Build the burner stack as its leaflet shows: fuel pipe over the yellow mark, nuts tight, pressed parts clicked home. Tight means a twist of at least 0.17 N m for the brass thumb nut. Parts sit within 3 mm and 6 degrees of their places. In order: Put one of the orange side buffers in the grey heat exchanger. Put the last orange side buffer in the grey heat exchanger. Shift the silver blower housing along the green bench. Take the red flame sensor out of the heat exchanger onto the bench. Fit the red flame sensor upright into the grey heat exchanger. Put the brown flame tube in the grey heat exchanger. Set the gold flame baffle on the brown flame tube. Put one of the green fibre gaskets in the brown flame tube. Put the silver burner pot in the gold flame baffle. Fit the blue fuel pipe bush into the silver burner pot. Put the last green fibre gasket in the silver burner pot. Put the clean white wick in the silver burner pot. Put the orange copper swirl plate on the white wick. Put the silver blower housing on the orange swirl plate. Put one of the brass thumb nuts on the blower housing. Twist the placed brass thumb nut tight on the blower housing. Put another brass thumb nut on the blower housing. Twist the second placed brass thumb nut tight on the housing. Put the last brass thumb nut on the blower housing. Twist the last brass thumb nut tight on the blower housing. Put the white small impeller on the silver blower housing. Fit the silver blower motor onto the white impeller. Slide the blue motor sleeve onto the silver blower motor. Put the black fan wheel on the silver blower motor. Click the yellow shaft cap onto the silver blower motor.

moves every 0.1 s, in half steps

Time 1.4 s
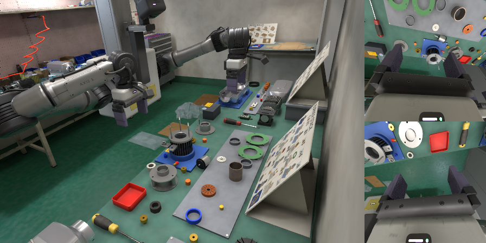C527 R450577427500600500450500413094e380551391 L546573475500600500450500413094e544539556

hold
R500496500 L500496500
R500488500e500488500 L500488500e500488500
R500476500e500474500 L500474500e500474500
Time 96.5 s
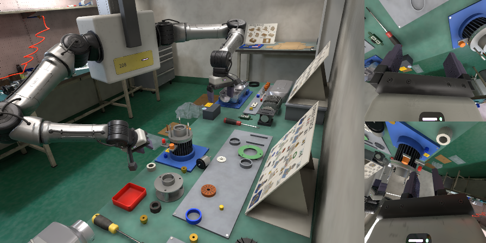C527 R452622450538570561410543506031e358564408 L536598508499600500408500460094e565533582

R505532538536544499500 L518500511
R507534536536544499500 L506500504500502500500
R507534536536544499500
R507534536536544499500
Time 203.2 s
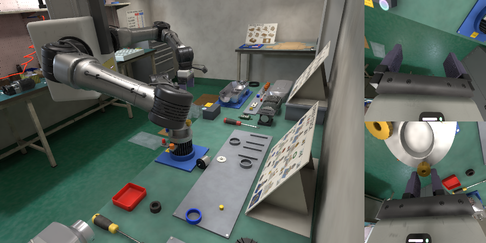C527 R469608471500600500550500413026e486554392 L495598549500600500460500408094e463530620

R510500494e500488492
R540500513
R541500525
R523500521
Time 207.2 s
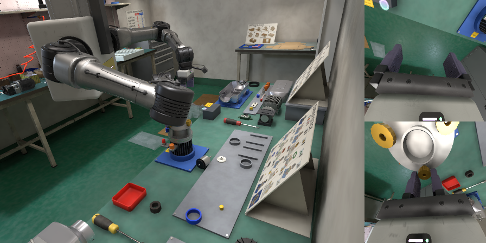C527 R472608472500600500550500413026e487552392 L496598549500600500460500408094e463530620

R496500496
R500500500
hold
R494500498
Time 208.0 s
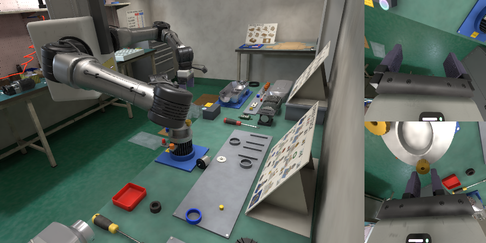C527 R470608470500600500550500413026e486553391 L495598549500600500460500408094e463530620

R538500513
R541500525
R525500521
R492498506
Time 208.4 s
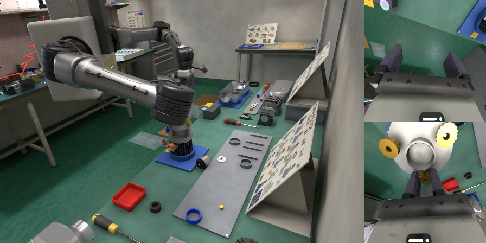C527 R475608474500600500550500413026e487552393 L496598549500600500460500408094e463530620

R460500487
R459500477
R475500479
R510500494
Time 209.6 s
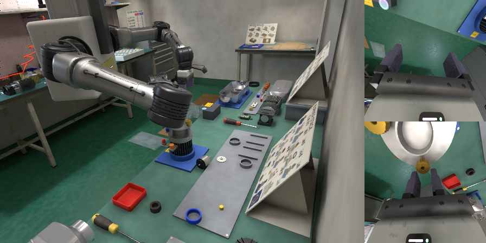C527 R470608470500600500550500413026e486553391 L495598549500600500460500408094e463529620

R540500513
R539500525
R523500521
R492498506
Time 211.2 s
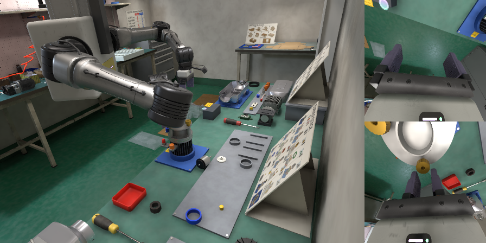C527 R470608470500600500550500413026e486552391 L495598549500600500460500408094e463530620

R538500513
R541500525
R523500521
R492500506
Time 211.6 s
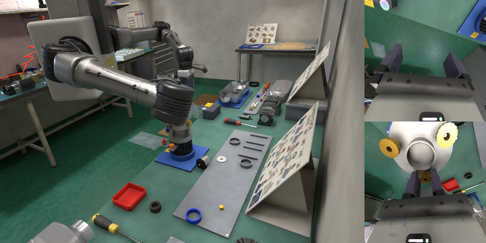C527 R475608474500600500550500413026e487552394 L496598549500600500460500408094e463530620

R460500487
R457500476
R475500479
R506502494
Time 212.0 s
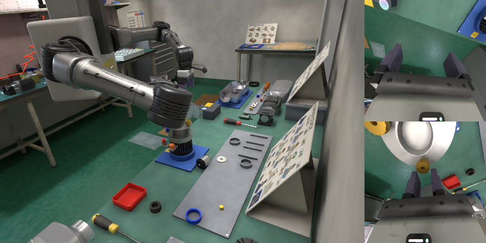C527 R470608470500600500550500413026e486553391 L495598549500600500460500408094e463530620

R538500513
R541498525
R527498523
R494500506
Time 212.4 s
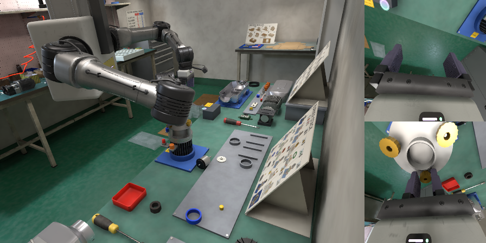C527 R476608474500600500550500413027e487552394 L496598549500600500460500408094e463530620

R462502487
R455502478
R471502477
R504500492e500488490
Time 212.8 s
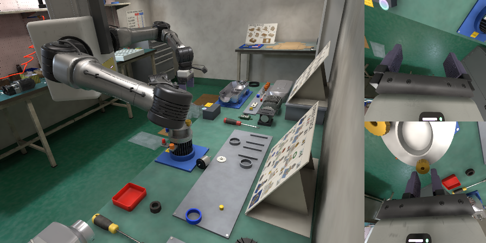C527 R470609470500600500550500413026e485553391 L495598549500600500460500408094e463530620

R538500513
R541498525
R527498523
R502498506500474498504
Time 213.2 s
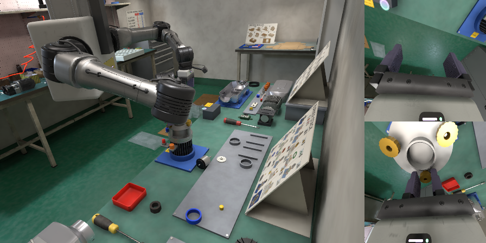C527 R475608474500600500551500414026e487551394 L496598549500600500460500408094e463530620

R485500485500428500500
R483500477500418500474
R493500484500452500500
hold
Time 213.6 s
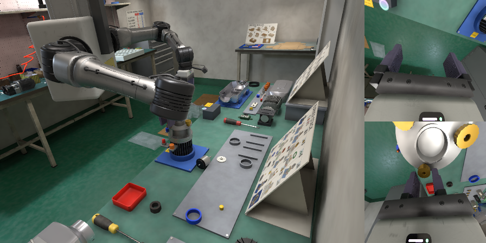C527 R473608471500600500582500443030e487548392 L496598549500600500460500408094e463530620

hold
hold
hold
hold
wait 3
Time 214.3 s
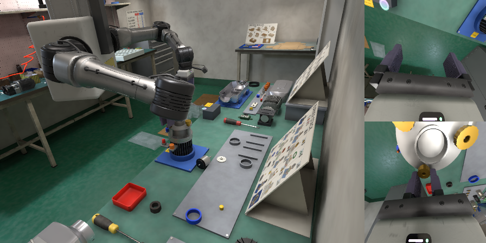C527 R473608471500600500582500443024e487548392 L496598549500600500460500408094e463530620

R496500502500536500500
R492500506500572500500
R492500508500590500500e494526504
R494500510500590502500
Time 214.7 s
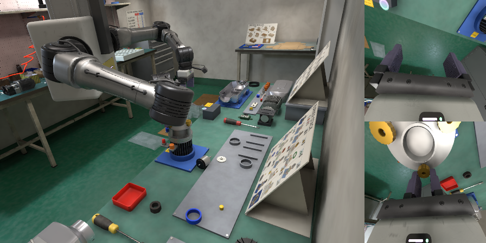C527 R472608472500600500547500412022e486552392 L496598549500600500460500408094e463530620

R496500510500590502500
R498500510500588500500
R502500498500472500500
R506500494
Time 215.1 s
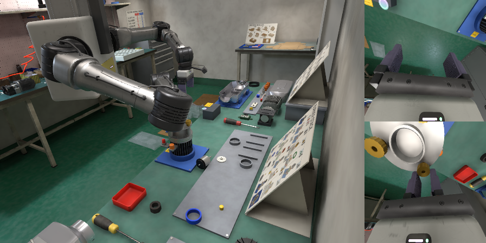C527 R471608472499600499531500405023e485556393 L495598549500600500460500408094e463529620

hold
hold
hold
R506500506502530498500
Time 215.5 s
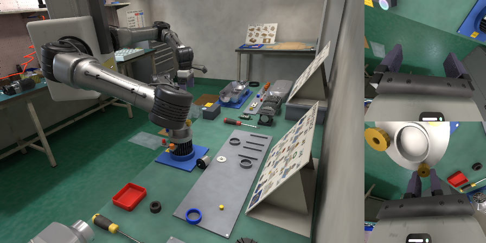C527 R471608472499600500535500406022e486554392 L495598549500600500460500408094e463530620

R508502510502556496500e496516504
R506502508502548498500e498510504
Re498504502
R508500504500508498500
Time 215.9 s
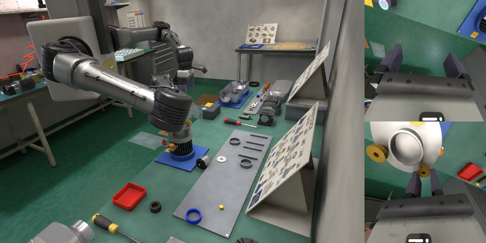C527 R471608473500600500511500401023e485556393 L495598549500600500460500408094e463530620

R508500502
hold
R502500502500500500500
hold
hold
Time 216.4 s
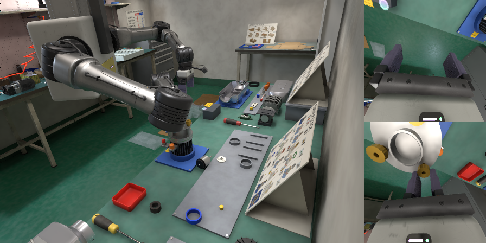C527 R471608473500600500511500401023e485556393 L496598549500600500460500408094e463529620

hold
R500500502
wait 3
R500500502500500500510
R500500502500500500507
hold
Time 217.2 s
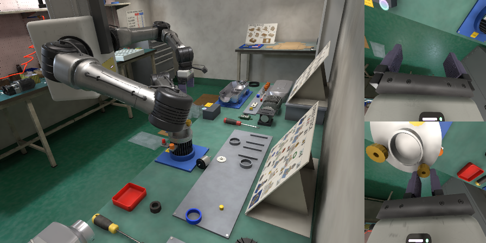C527 R471608473500600500511500401027e485556393 L495598549500600500460500408094e463529620

hold
hold
R504486496500504500500
R510464494502506502500
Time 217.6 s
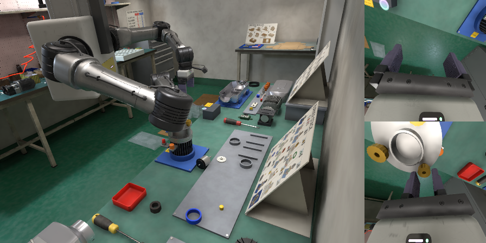C527 R471607473500600500510500400030e485556393 L495598549500600500460500408094e463529620

R531456471504512510500
R554468438507522524500
R573492423509534534500
R584514437511538540500
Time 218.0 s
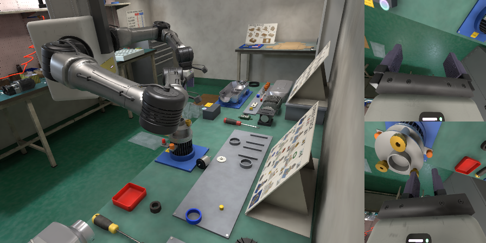C527 R481601463486599506494505400030e480551380 L496598549500600500460500408094e463529620

R591538467514538542500
R598554494513538540500
R600566510513538538500
R601572520511538538500
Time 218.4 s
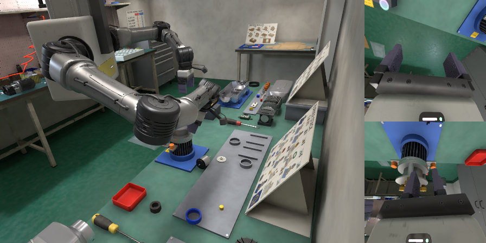C527 R501611460462590522465508407030e478557380 L496598549500600500460500408094e463529620

R597572524511536536500
R591568527511532534500
R581566523509530530500
R567564520507524524500
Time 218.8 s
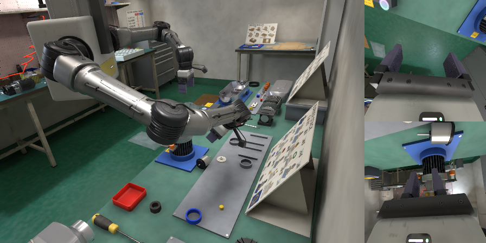C527 R520625464448576540442504418030e482567397 L496598549500600500460500408094e463529620

R547558514505518518500
R522548509
R504532504
R498516502
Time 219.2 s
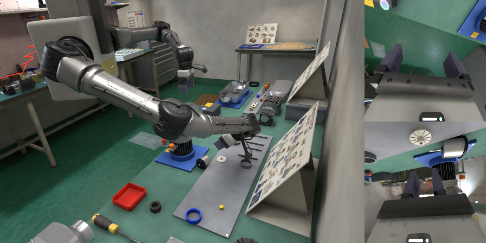C527 R527634466446570546436501423030e484572410 L496598549500600500460500408094e463529620

hold
hold
hold
R498522500e498516506
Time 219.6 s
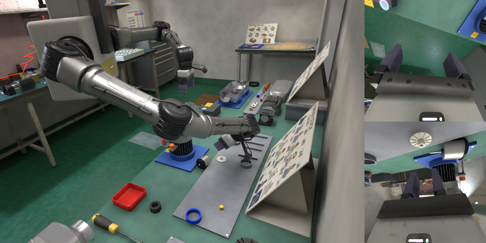C527 R526635466446571546436501423030e484572410 L496598549500600500460500408094e463529620

R498542498e497524518
R496550500500500502500e497522530
R498540502
R500536502
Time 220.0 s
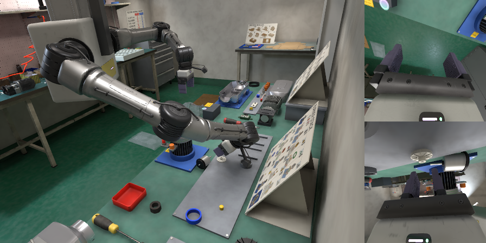C527 R526644466446570546436500423030e483576416 L496598549500600500460500408094e463530620

R500532500
R500520500
hold
hold
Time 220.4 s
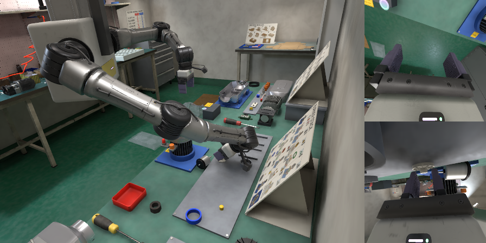C527 R526648466445570546436500423030e483578420 L495598549500600500460500408094e463530620

R500498498498502500470
hold
R500500500500500500500
hold
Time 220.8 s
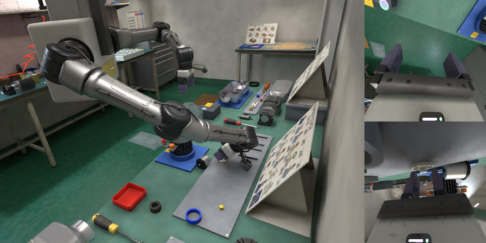C527 R526648466446571545435500424028e483578419 L495598549500600500460500408094e463530620

hold
hold
hold
hold
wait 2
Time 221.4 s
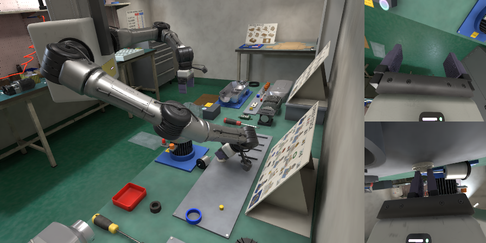C527 R526648466446571546436500423012e483578420 L496598549500600500460500408094e463530620

R500476500
R498450502500498500500
R488418510500492500500
R471400527500484500500
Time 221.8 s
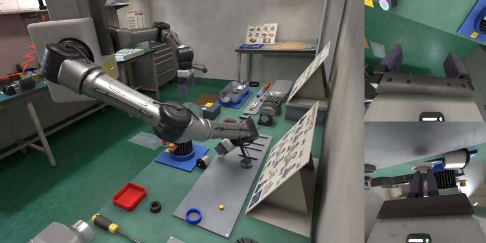C527 R525639467445571544437500422012e483575412 L496598549500600500460500408094e463530620

R454392544500476500500e512460458
R442396554500470502500
R438398558500466502500
R436400560502464502500
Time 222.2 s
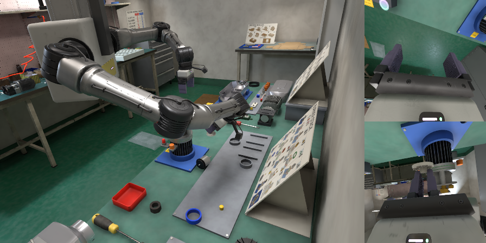C527 R514617477438571532454500411012e486567406 L496598549500600500460500408094e463530620

R428402555502462502500
R419406541500462502500e518464511
R406422513500460500500
R397444488500460500500
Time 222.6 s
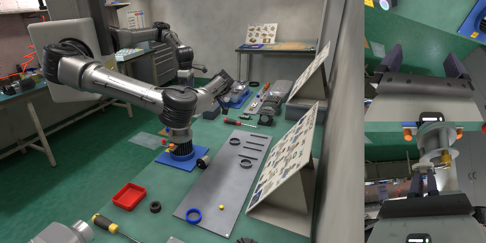C527 R498598485432571515479500402012e489561407 L496598549500600500460500408094e463530620

R403472472500464502500
R419496469500472504500
R453518480500482502500
R482528493
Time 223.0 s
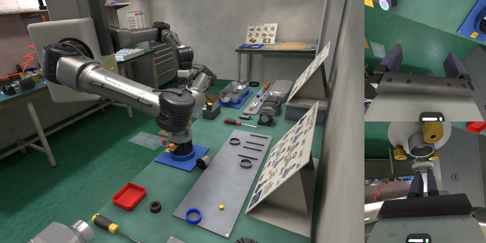C527 R482596479430571501499500400012e487562402 L495598549500600500460500408094e463530620

R498520500
hold
R502502500
hold
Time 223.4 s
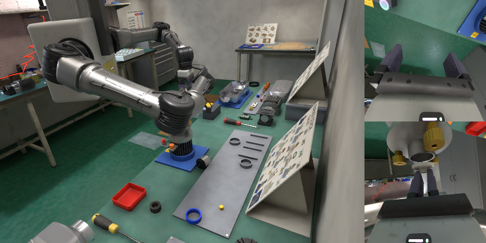C527 R481599479430571500500500400012e487563402 L496598549500600500460500408094e463530620

hold
R500504500500500502500
R500508498
R500510498
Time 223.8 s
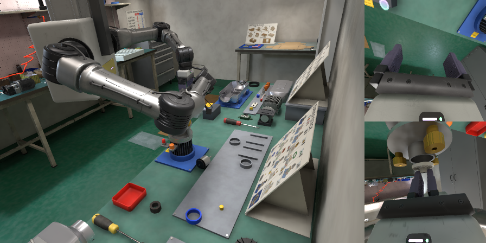C527 R482600479429570500500500400012e487564403 L496598549500600500460500408094e463530620

R500512500
R500512500
R500512500
R500510500
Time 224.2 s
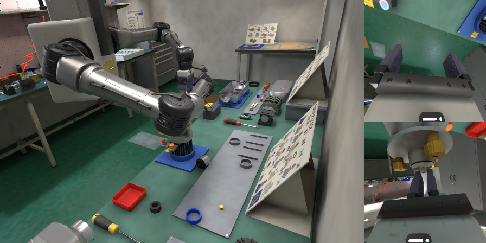C527 R482602479429570500500500400012e486565403 L496598549500600500460500408094e463530620

R500512500
R502512500
R502512500
R500512500
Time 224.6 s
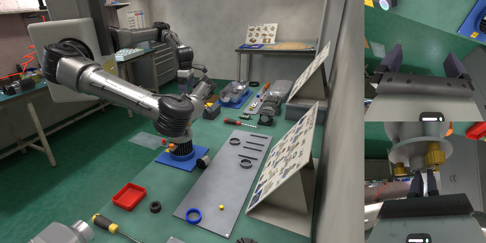C527 R482604479429570500500500400012e486566403 L495598549500600500460500408094e463530620

R500510500
R500506500
hold
hold
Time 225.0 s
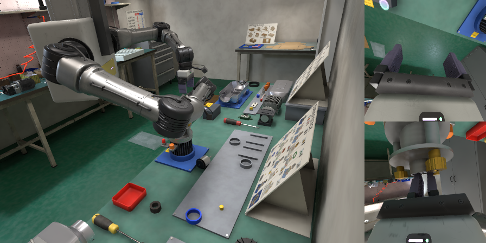C527 R482606479429570500500500400012e486566403 L496598549500600500460500408094e463530620

hold
R500500500500502500510
R500500500500502500505
hold
hold
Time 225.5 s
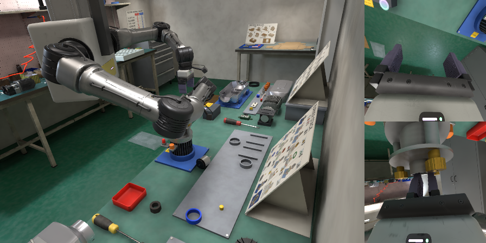C527 R482606479429570501499500400019e485567403 L496598549500600500460500408094e463530620

hold
hold
R500486500500498500500
R502464500
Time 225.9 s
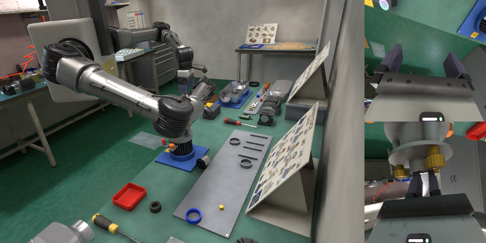C527 R482604479429570500500500400017e486566403 L495598549500600500460500408094e463530620

R512438492502488496500e518454497
R529416475504474490500e532410495
R545422464505460486539e536386499
R554452458507452484500e528394503
